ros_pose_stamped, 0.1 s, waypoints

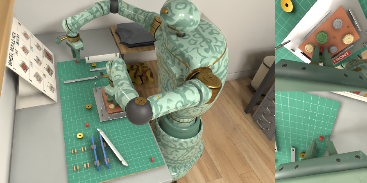R 571 -353 49, 0 0 -100, 42 -91 0, 31. L 423 34 40, 0 0 -100, -82 -58 0, 12. Base. Camera 598 775 867, -25 -67 -70, -95 29 6
right_pose: {position: {x: 0.5705, y: -0.3531, z: 0.0488}, orientation: {x: 0.976, y: 0.218, z: 0.000, w: 0.002}}
right_gripper: {position: 0.0308}
left_pose: {position: {x: 0.4231, y: 0.0342, z: 0.0399}, orientation: {x: 0.888, y: -0.460, z: 0.000, w: 0.000}}
left_gripper: {position: 0.0119}
base: {forward: 0.0000, left: 0.0000, turn_left: 0.000}

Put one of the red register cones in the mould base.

right_pose: {position: {x: 0.5706, y: -0.3531, z: 0.0487}, orientation: {x: 0.977, y: 0.214, z: 0.001, w: -0.003}}
left_pose: {position: {x: 0.4234, y: 0.0340, z: 0.0377}, orientation: {x: 0.886, y: -0.464, z: 0.000, w: 0.000}}
left_gripper: {position: 0.0000}
base: {forward: 0.0000, left: 0.0002, turn_left: 0.001}
